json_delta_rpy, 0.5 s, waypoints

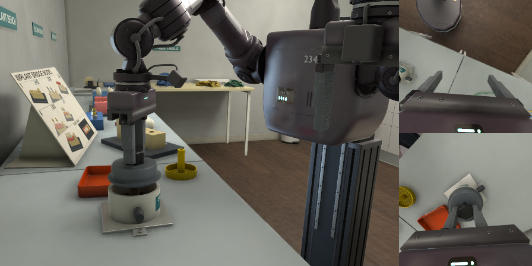R 571 -18 125, 0 0 -100, 76 65 0, 34. L 450 352 230, 0 0 -100, 0 100 0, 110. Base. Camera 829 548 310, -57 -79 -23, -81 58 2

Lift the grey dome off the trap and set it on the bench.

{"right": {"position": {"x": -59.6, "y": 22.4, "z": 37.8}, "rotation": {"roll": 0.0, "pitch": -0.1, "yaw": -0.1}, "grip": 0.22}, "left": {"position": {"x": -0.3, "y": 0.3, "z": 0.0}, "rotation": {"roll": 0.0, "pitch": -0.1, "yaw": 0.0}}, "base": {"forward": 0.2, "left": 0.0, "turn_left": 0.0}}
